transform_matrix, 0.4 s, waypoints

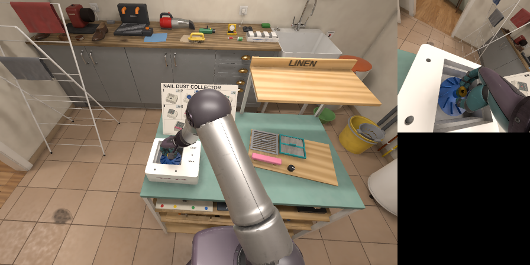R 525 328 60, 0 0 -100, 43 90 0, 31, tips 15 24 125, 24 69 126, 7 70 125, -10 40 63, -22 40 57. Base. Camera 20 159 847, 64 3 -76, 4 -100 0
matrix: -0.903 0.429 0.001 0.525 0.429 0.903 0.000 0.328 -0.001 0.000 -1.000 0.060; gripper: 0.031; thumb: 0.015 0.024 0.125; index: 0.024 0.069 0.126; middle: 0.007 0.070 0.125; ring: -0.010 0.040 0.063; little: -0.022 0.040 0.057
base: 0.000 0.000 0.000

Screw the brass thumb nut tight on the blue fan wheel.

matrix: -0.997 -0.074 0.001 0.525 -0.074 0.997 0.000 0.329 -0.001 0.000 -1.000 0.061; index: 0.024 0.070 0.126; ring: -0.010 0.040 0.066; little: -0.022 0.040 0.059
